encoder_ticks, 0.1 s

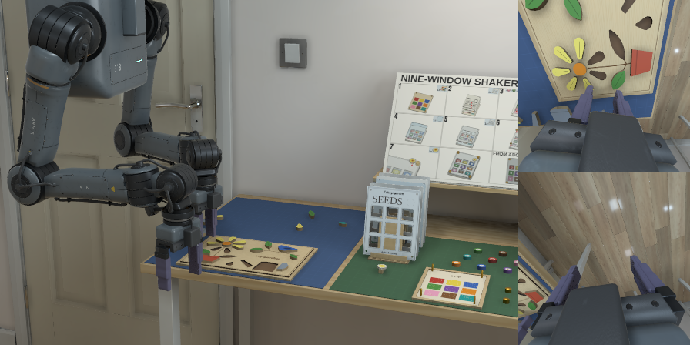R joints -22 -4 8 122 -3 -100 13, 300 -281 65, 0 0 -100, -34 -94 0, 94. L joints -14 6 -35 113 -21 -99 32, 257 32 48, 0 0 -100, -42 -91 0, 39. Torso joints 547. Base. Camera 835 -1777 720, -23 94 -26, 97 23 0
1800,2003,2141,3437,2019,910,2197,94,1889,2113,1646,3338,1809,916,2410,39,547,0,0,2048

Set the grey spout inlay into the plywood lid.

1799,2003,2141,3437,2019,911,2198,94,1823,2165,1692,3407,1894,938,2532,58,547,0,0,2048
